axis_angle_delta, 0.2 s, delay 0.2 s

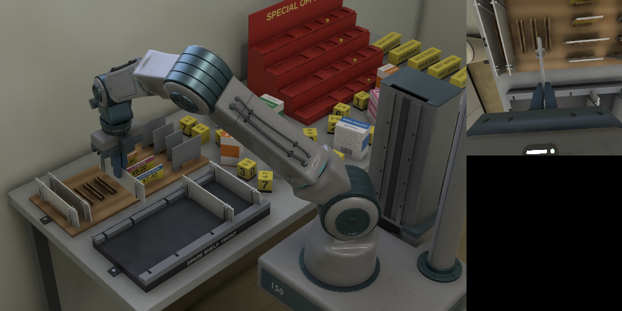R 221 -520 115, 0 -3 -100, -100 1 0, 3. Base. Camera 965 611 1115, -57 -58 -58, -72 70 0

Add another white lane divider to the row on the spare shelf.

position: -4.3 8.7 0.2; rotation: -0.90 0.43 0.01 0.9; gripper: 0.0
base: 0.0 0.0 0.0
